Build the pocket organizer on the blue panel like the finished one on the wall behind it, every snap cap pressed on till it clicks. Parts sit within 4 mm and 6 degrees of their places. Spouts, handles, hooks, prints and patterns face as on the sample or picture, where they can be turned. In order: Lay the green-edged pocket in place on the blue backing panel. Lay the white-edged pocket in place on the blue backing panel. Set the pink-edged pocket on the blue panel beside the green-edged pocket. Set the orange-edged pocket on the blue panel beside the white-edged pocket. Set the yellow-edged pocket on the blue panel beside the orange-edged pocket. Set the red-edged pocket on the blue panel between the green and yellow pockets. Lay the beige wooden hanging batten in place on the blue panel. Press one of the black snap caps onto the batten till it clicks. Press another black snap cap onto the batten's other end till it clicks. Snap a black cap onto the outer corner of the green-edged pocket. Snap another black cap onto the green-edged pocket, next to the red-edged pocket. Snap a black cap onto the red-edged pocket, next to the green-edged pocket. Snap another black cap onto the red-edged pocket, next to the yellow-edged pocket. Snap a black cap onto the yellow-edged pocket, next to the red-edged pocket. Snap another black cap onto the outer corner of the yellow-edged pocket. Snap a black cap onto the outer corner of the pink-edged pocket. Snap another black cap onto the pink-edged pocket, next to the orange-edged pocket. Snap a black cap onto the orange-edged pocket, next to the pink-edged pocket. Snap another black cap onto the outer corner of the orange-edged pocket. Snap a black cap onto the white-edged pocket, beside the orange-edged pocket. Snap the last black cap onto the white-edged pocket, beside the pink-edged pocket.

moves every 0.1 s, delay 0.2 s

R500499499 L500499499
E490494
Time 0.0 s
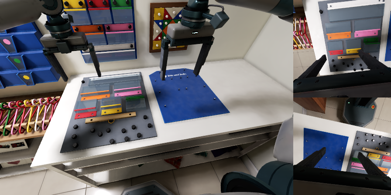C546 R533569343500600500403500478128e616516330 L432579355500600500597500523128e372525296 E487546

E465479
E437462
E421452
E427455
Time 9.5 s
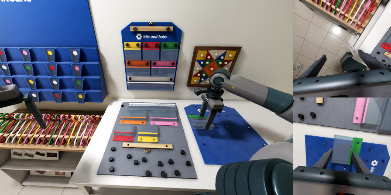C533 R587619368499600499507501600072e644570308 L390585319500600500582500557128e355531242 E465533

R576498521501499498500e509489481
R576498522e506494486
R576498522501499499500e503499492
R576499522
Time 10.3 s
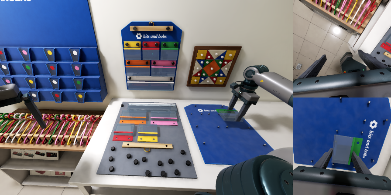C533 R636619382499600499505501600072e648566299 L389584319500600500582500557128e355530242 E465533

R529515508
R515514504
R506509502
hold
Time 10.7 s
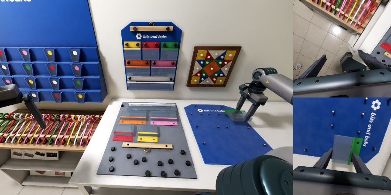C533 R648625385500600499504501600072e648567301 L389585319500600500582500557128e355530242 E465533

hold
hold
hold
R500502499
R500505499
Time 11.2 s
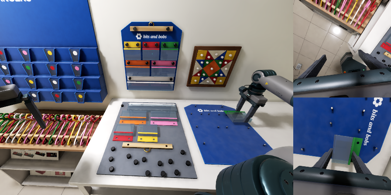C533 R649626386501600500504500600072e648567301 L389585319500600500582500557128e355530242 E465533

R501509499
R500512499
R500513498
R500511498
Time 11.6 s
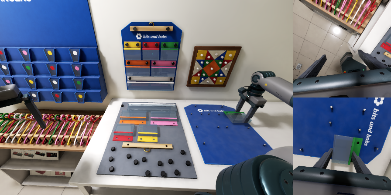C533 R649629386501600500504500600072e648567301 L389585319500600500582500557128e355530242 E465533

R500507499
hold
hold
hold
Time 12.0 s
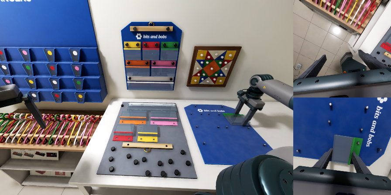C533 R649633386501600500504500600072e648567301 L389585319500600500582500557128e355530242 E465533

R500499499500500500514
hold
hold
hold
R500497499
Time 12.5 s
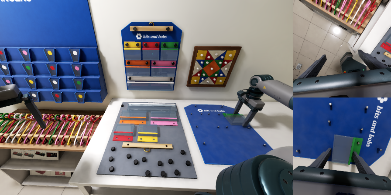C533 R649633386501600500504500600086e648567301 L389585319500600500582500557128e355530242 E465533

R499491499
R499482499e499501502
R498467499e499498503
R496452499500500500505e498495506
R486442501e497487510
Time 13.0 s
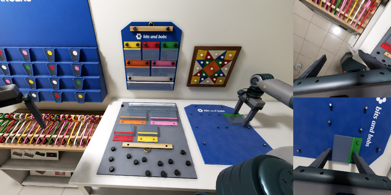C533 R649629386501600500504500600086e648567301 L389585319500600500582500557128e355530242 E465533

R472441503e496479513
R453452506e494477518
R438466508e491484522
R429482510
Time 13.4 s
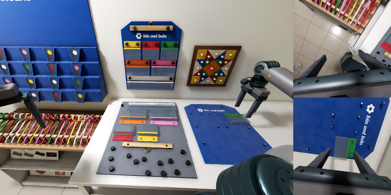C533 R644611387501600500504500600091e647561304 L389584319500600500582500557128e355530242 E465533

R425492511500500501500
R423497511
R422498511
R422498511
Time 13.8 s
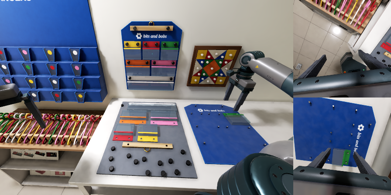C533 R621605391501600500504500600091e643558313 L389584319500600500582500557128e355530242 E465533

R422498511
R422499511
R422499511
R422499511
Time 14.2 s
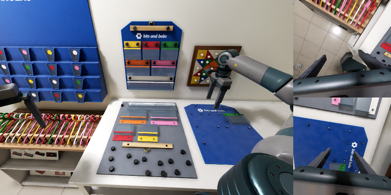C533 R595605395501600500504500600091e635556326 L390584319500600500582500557128e355530242 E465533

R423499511e460493544
R423499511e457491543
R423498511e454489542
R422498512
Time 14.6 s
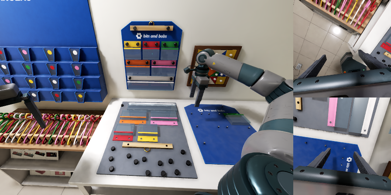C533 R569605400501600500504500600091e623555340 L390584319500600500582500557128e355530242 E465533

R422497512
R422498511
R423498511
R425499511
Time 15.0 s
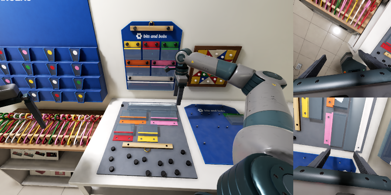C533 R543605404501600500504500600091e606551354 L390584319500600500582500557128e356530242 E465533

R428500510
R437503509
R449505507
R464506505
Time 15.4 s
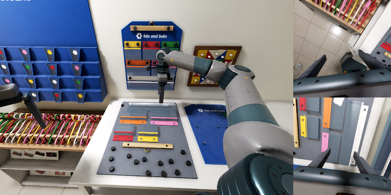C533 R519605408500600499504501600091e587550364 L390584319500600500582500557128e356530242 E465533

R477506503
R488504501
hold
hold
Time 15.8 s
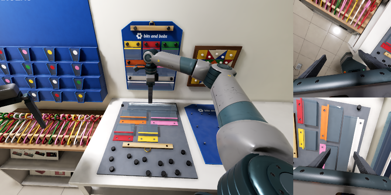C533 R507607411500600500504500600091e579551367 L390584319500600500582500557128e356530242 E465533

hold
R500503501
R500509504
R500519508
